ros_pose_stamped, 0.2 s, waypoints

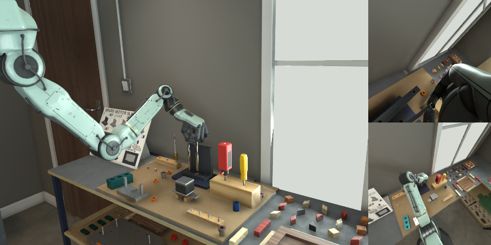R 714 -75 194, 2 -5 -100, 42 -90 5, 0, tips 22 42 128, 25 67 130, 8 54 76, -13 51 67. Base. Camera -171 -1035 641, 63 73 -26, 75 -66 -6
pose: {position: {x: 0.7141, y: -0.0754, z: 0.1944}, orientation: {x: 0.976, y: 0.217, z: 0.006, w: 0.025}}
gripper: {position: 0.0000}
thumb: {thumb_x: 0.0223, thumb_y: 0.0416, thumb_z: 0.1277}
index: {index_x: 0.0246, index_y: 0.0669, index_z: 0.1305}
middle: {middle_x: 0.0083, middle_y: 0.0542, middle_z: 0.0758}
ring: {ring_x: -0.0135, ring_y: 0.0514, ring_z: 0.0669}
base: {forward: 0.0000, left: 0.0000, turn_left: 0.000}

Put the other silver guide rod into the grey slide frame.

pose: {position: {x: 0.7257, y: -0.0919, z: 0.1841}, orientation: {x: 0.978, y: 0.207, z: 0.010, w: 0.034}}
thumb: {thumb_x: 0.0235, thumb_y: 0.0498, thumb_z: 0.1242}
index: {index_x: 0.0259, index_y: 0.0589, index_z: 0.1263}
middle: {middle_x: 0.0083, middle_y: 0.0529, middle_z: 0.0769}
ring: {ring_x: -0.0134, ring_y: 0.0505, ring_z: 0.0675}
